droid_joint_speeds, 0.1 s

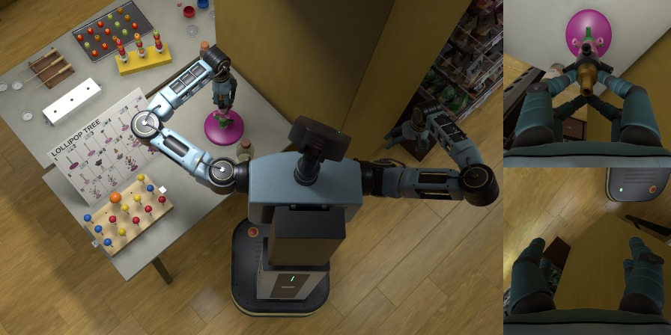R joints 33 131 -38 139 115 -67 -71, 276 -385 243, 0 0 -100, 0 100 0, 112, tips 19 -66 131, 19 66 131, -19 66 131, -19 -66 131. L joints 92 63 -84 111 -79 94 32, 431 236 247, -6 -13 -99, 96 -28 -2, 20, tips 19 18 129, 19 -18 131, -19 -5 126, -19 5 125. Torso joints 638. Base. Camera -493 187 1897, 37 -2 -93, 1 -100 3

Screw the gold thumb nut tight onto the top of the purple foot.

[0.00, 0.00, -0.01, 0.00, 0.00, 0.00, 0.00, 0.00, 0.000, 0.000, 0.000, 0.000, 0.000, 0.000, 0.000, 0.000, 0.000, 0.000, 0.000, 0.000, -0.05, -0.18, 0.06, -0.11, -0.06, 0.35, -1.90, 0.95, 0.000, 0.000, 0.000, 0.000, 0.000, 0.000, 0.000, 0.000, 0.000, 0.000, 0.000, 0.000, 0.000, 0.000, 0.000, 0.00]
